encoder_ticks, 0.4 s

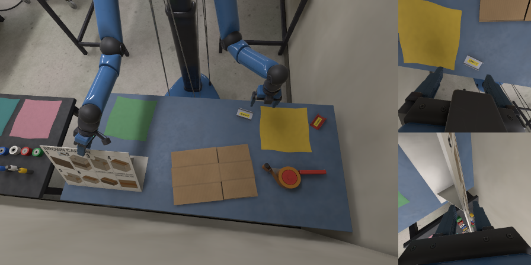R joints 0 38 60 -30 -70 100, 751 -322 264, 45 -47 -76, 86 1 50, 37. L joints 35 17 97 0 -114 -35, 447 470 223, 0 0 -100, 0 -100 0, 94. Torso joints 827. Base. Camera 920 260 1067, -34 -9 -94, -10 99 -6
2050,2479,2730,1708,1250,3189,37,2443,2240,3148,2048,756,1653,94,827,0,0,2048

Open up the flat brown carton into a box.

2024,2415,2908,1728,1149,3101,34,2443,2239,3149,2048,756,1653,94,827,0,0,2048
